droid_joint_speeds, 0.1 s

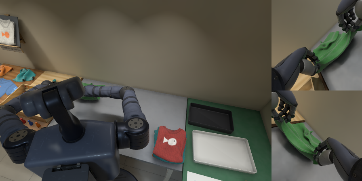R joints 73 0 -93 71 29 -76 87, 626 79 98, 14 -4 -99, 99 -9 14, 1, tips 17 42 122, 20 60 126, 4 57 125, -13 54 122, -28 56 109. L joints 72 46 -87 70 90 -32 -14, 688 258 97, 13 -5 -99, -83 54 -14, 1, tips 17 -43 121, 20 -59 125, 4 -59 125, -13 -53 122, -28 -55 109. Torso joints 708. Base. Camera -252 -196 1020, 69 -7 -72, -11 -99 -2

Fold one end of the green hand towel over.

[0.23, 0.13, 0.06, 0.31, 0.04, -0.22, 0.01, 1.00, -0.002, 0.013, -0.006, 0.000, 0.000, 0.000, 0.000, 0.000, 0.000, 0.000, 0.000, 0.000, 0.000, 0.000, 0.000, 0.22, 0.12, -0.02, 0.29, -0.25, -0.03, 0.40, 1.00, -0.003, -0.010, 0.001, 0.004, 0.010, 0.003, 0.000, 0.000, 0.000, 0.000, 0.000, 0.000, 0.000, 0.000, 0.000, -0.010, 0.000, 0.000, 0.00]
